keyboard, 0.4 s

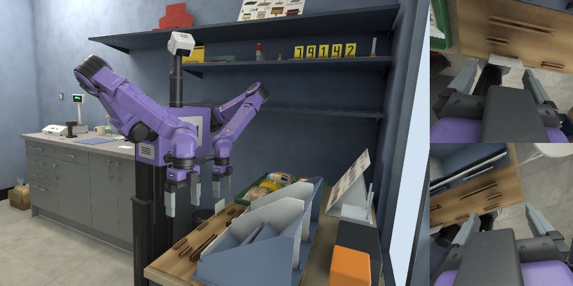R -84 329 751, 1 100 0, -62 1 -79, 94. L 46 410 1113, 5 100 -1, -48 1 -88, 94. Base. Camera 1359, 1 17 98, 100 -3 0

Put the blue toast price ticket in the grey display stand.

L> a3 f1 s2
